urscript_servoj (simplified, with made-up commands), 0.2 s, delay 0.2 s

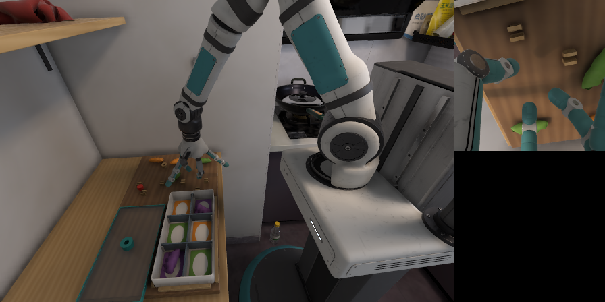R joints 33 26 121 2 31 34, 435 -240 80, 2 0 -100, 36 -93 0, 45, tips 0 -31 147, 113 -37 129, 18 25 146, -18 25 147, -112 -36 130. Torso joints 735. Base. Camera 366 363 598, -7 -81 -59, -99 11 -3
servoj([0.5796, 0.4566, 2.1189, 0.0320, 0.5488, 0.5975])
rq_move(182)
set_thumb([0.000, -0.031, 0.147])
set_index([0.113, -0.037, 0.129])
set_middle([0.018, 0.025, 0.146])
set_ring([-0.018, 0.025, 0.147])
set_little([-0.112, -0.036, 0.130])
set_torso([0.735])
set_base([0.000, 0.000, 0.0000])

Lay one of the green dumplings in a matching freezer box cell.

servoj([0.7556, 0.5680, 1.9631, 0.0008, 0.6052, 0.7892])
rq_move(181)
set_index([0.113, -0.036, 0.129])
set_little([-0.113, -0.036, 0.129])
set_base([0.000, 0.000, -0.0001])
